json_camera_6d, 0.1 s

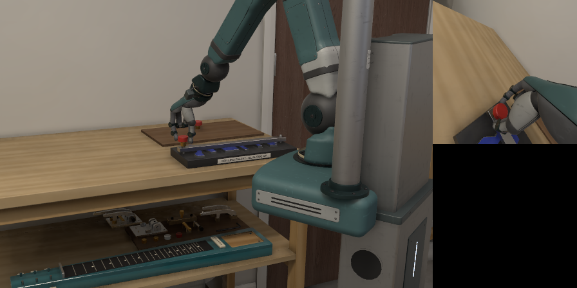R -96 -20 1534, -1 97 26, -70 -19 69, 21, tips 11 20 125, 21 69 125, 6 44 69. Base. Camera 454, 1 -97 -26
{"arm": {"position": [-0.096, -0.020, 1.534], "rotation": [-0.713, 0.178, -0.678, -0.701, -0.189, 0.687], "gripper": 0.021, "thumb": [0.011, 0.020, 0.125], "index": [0.021, 0.069, 0.125], "middle": [0.006, 0.044, 0.069]}, "base": [0.000, 0.000, 0.000]}

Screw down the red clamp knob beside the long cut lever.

{"arm": {"position": [-0.095, -0.020, 1.535], "rotation": [-0.713, 0.178, -0.678, -0.701, -0.189, 0.687], "gripper": 0.010, "thumb": [-0.003, 0.029, 0.125], "index": [0.033, 0.061, 0.125], "middle": [0.006, 0.044, 0.068]}, "base": [0.000, 0.000, 0.000]}
